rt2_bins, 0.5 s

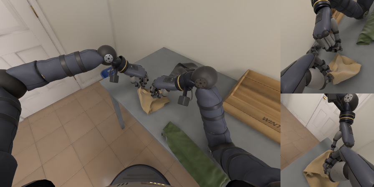R 447 -76 133, 11 14 -98, 53 83 18, 0, tips 15 48 121, 21 56 125, 4 54 124, -13 51 122, -27 53 109. L 517 1 130, 9 -10 -99, -14 98 -11, 0, tips 15 -41 123, 21 -56 125, 4 -57 124, -13 -52 122, -28 -54 109. Base. Head 0 50. Camera 126 0 537, 64 0 -77, 0 -100 0

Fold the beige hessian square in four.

0 131 125 130 127 128 127 255 128 133 128 128 124 128 128 124 128 128 128 127 128 128 128 128 127 129 128 128 128 255 128 128 128 128 128 128 128 128 128 128 128 128 128 128 128 128 128 128 128 128
